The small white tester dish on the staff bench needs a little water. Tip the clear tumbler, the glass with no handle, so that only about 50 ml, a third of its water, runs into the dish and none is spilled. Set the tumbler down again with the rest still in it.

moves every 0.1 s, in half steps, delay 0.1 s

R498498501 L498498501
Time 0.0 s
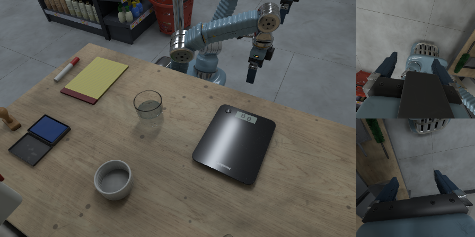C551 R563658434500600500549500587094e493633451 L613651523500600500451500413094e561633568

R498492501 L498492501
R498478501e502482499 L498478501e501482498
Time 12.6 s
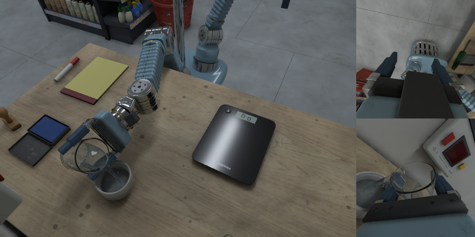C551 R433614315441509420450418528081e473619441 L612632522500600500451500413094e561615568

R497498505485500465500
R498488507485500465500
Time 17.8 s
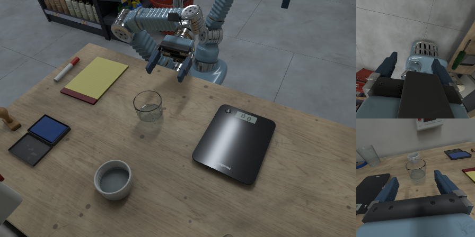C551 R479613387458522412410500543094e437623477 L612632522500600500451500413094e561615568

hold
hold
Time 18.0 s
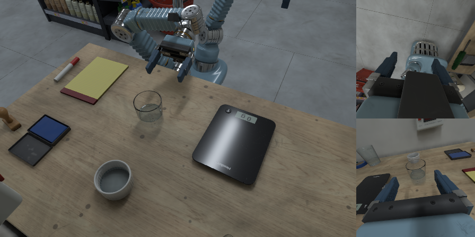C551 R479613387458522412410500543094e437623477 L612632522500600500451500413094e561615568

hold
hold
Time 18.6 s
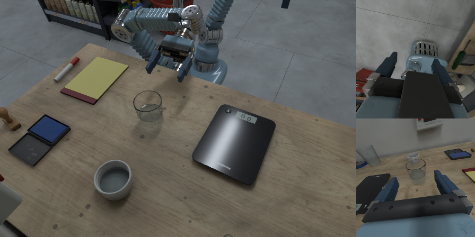C551 R479613387458522412410500543094e437623477 L612632522500600500451500413094e561615568

hold
hold
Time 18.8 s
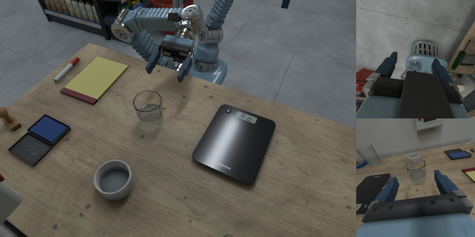C551 R479613387458522412410500543094e437623477 L612632522500600500451500413094e561615568

done
